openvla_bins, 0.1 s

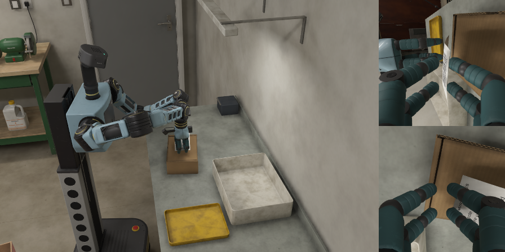R -36 112 1853, 2 85 53, -22 -52 83, 11, tips 19 -14 131, 19 14 131, -19 14 131, -19 -14 131. L -40 20 1941, 2 81 -58, 2 58 81, 10, tips 19 15 131, 19 -11 130, -19 -11 131, -19 14 130. Base. Camera 1222, -2 -85 -53

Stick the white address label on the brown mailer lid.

128 128 128 128 128 128 26 128 128 128 128 128 128 128 128 128 128 128 128 128 128 128 128 128 128 24 128 128 128 128 128 128 128 128 128 128 128 128 128 128 128
